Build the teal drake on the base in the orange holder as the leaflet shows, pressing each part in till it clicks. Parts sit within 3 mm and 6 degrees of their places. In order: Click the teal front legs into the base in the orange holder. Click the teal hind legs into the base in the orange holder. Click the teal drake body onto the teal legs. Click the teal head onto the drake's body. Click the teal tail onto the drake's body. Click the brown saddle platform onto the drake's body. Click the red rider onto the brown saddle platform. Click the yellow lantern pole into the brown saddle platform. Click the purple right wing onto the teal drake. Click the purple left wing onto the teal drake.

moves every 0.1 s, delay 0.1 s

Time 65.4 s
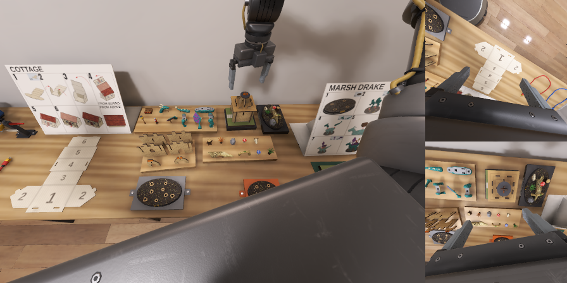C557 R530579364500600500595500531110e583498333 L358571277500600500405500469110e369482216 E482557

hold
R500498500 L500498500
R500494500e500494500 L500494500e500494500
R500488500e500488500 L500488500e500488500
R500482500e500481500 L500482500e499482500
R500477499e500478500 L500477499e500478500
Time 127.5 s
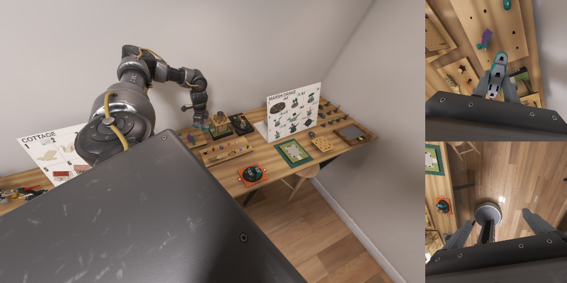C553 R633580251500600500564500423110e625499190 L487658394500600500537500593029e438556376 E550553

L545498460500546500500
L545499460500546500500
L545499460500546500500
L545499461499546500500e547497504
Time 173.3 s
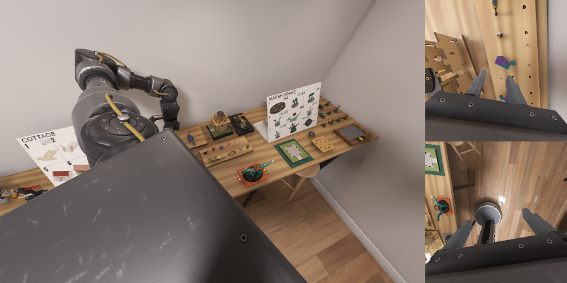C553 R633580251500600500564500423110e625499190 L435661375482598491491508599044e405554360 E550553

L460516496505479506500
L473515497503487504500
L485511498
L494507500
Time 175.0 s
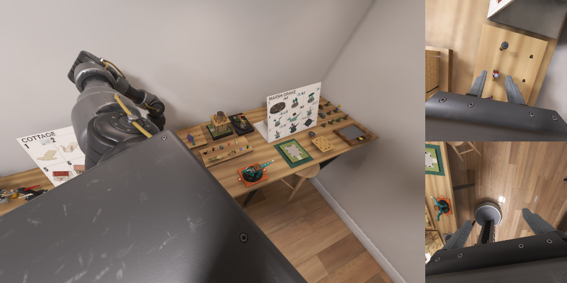C553 R633580251500600500564500423110e625499190 L417678373478597492464500593040e406558361 E550553

L497511499
L499506499500500500500
hold
hold
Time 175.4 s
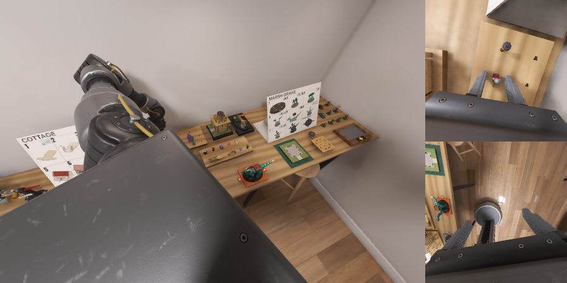C553 R633580251500600500564500423110e625499190 L416681373478597492463500593040e408559362 E550553

hold
L500500500500500500460
hold
hold
hold
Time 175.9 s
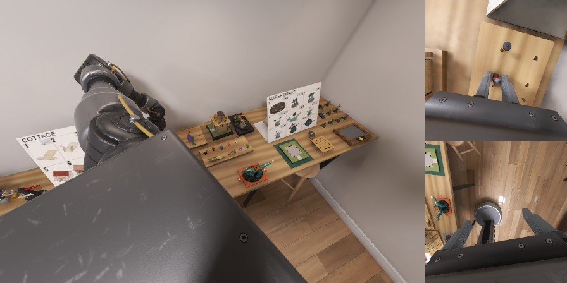C553 R633580251500600500564500423110e625499190 L416682373478597492463500593016e408559362 E550553

hold
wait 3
L500497500
L500493500
L501483500
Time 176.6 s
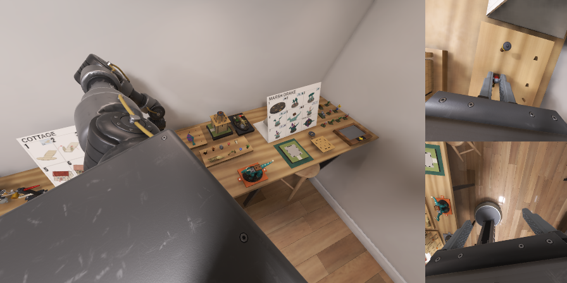C553 R633580251500600500564500423110e625499190 L416681373478597492463500593015e407559361 E550553

L504474500500502500500
L512464502499505499500
L522459503498510498500
L537458505497519496500
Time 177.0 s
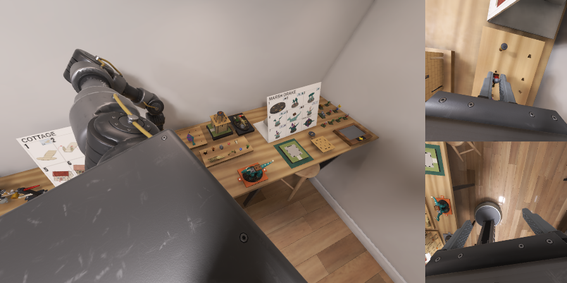C553 R633580251500600500564500423110e625499190 L419670373478597492468500595015e402553358 E550553

L549464505495527494500
L562474505495535493500
L569483504495540492500
L574491502496544492500
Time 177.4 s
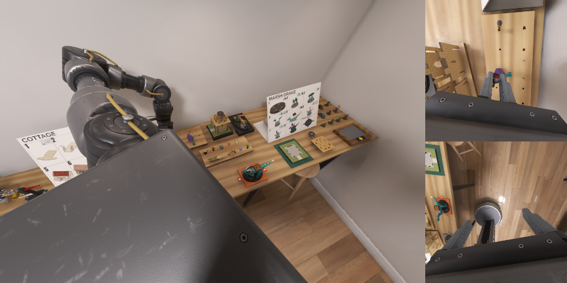C553 R633580251500600500564500423110e625499190 L439657375484598494507507600015e407554361 E550553

L575496499496545491500
L575498496497546492500
L574499492499546492500e544513521
L574499488500547492500e548510520
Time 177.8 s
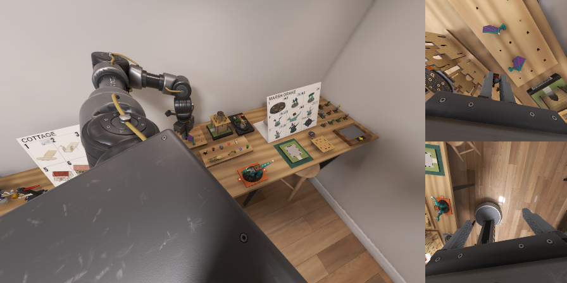C553 R633580251500600500564500423110e625499190 L469655374492600497565507576015e423560370 E550553

L573499486501546492500
L573499482502547493500
L571499478503547493500
L570499474505547494500e558505510
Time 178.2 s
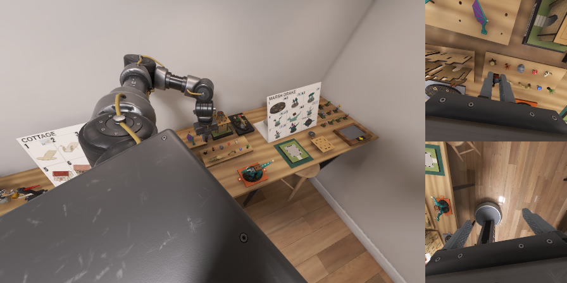C553 R633580251500600500564500423110e625499190 L498654368502600501598498521015e444565376 E550553

L569499472506547494500e560502507
L567499469507546495500e564504502
L564500466507545495500e561507497
L562501463509544496500
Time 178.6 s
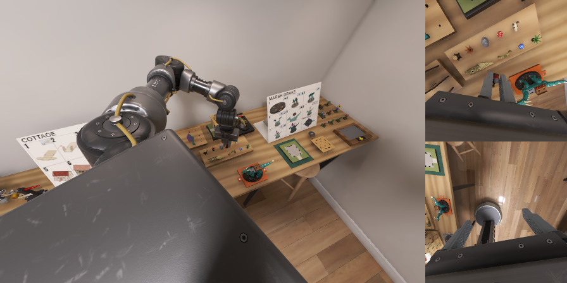C553 R633580251500600500564500423110e624499190 L525654357511599505590492457015e469566377 E550553

L560502462509543496500
L555505464509538497500
L546509467508532497500
L535513473506522498500
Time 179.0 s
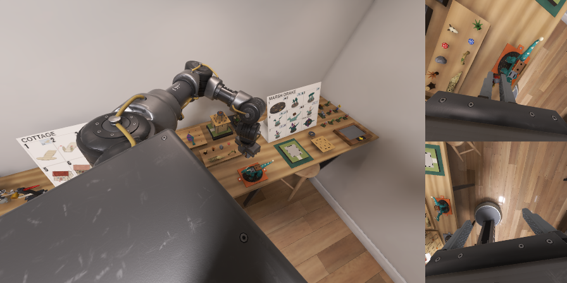C553 R633580251500600500564500423110e624499190 L548656342519598508552497415015e492570372 E550553

L523515481504514499500
L512513490502506499500
L505510495
L502506499
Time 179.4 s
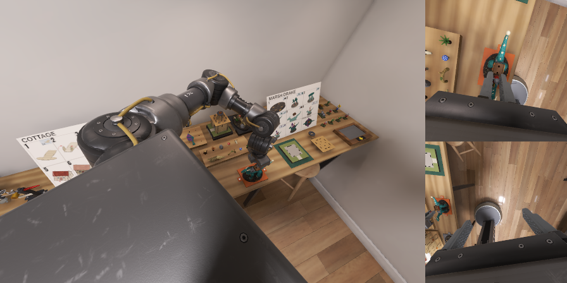C553 R633580251500600500564500423110e624499190 L557661335522597510536501407015e499575368 E550553

L500504500500500500500
L500502500
hold
hold
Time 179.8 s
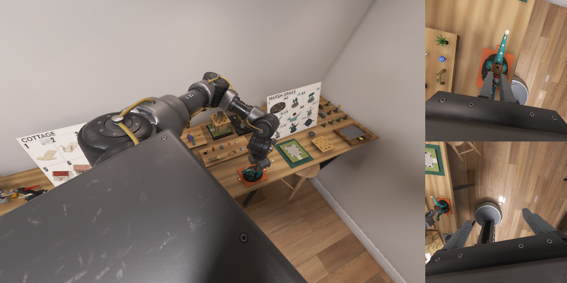C553 R633580251500600500564500423110e624499190 L557662335522597510536501407015e500575368 E550553

hold
L500501500
L500502500
L500504499
L500504499
